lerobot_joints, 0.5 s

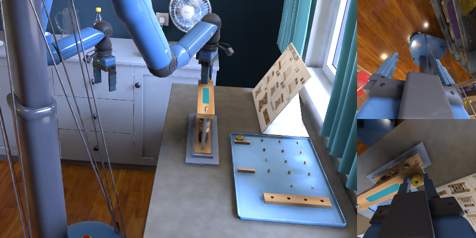R joints -19 27 82 0 -109 -103, 561 -49 204, 0 0 -100, 85 53 0, 37. L joints 6 -29 132 0 -103 0, 256 233 144, 0 0 -100, 10 -100 0, 94. Torso joints 823. Base. Camera -476 -1188 832, 55 69 -47, 80 -60 4
{"right_j1.pos": -19.1, "right_j2.pos": 26.7, "right_j3.pos": 82.1, "right_j4.pos": 0.0, "right_j5.pos": -108.8, "right_j6.pos": -102.6, "right_grip.pos": 40, "left_j1.pos": 5.9, "left_j2.pos": -28.6, "left_j3.pos": 131.8, "left_j4.pos": 0.3, "left_j5.pos": -103.1, "left_j6.pos": -0.2, "left_grip.pos": 100, "t1.pos": 823.3, "forward.pos": 0.0, "left.pos": 0.0, "turn_left.pos": 0.0}

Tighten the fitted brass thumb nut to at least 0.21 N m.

{"right_j1.pos": -19.2, "right_j2.pos": 26.7, "right_j3.pos": 82.2, "right_j4.pos": -0.1, "right_j5.pos": -108.9, "right_j6.pos": -142.5, "right_grip.pos": 23, "left_j1.pos": 5.9, "left_j2.pos": -28.6, "left_j3.pos": 131.8, "left_j4.pos": 0.3, "left_j5.pos": -103.1, "left_j6.pos": -0.2, "left_grip.pos": 100, "t1.pos": 823.3, "forward.pos": 0.0, "left.pos": 0.1, "turn_left.pos": 0.0}
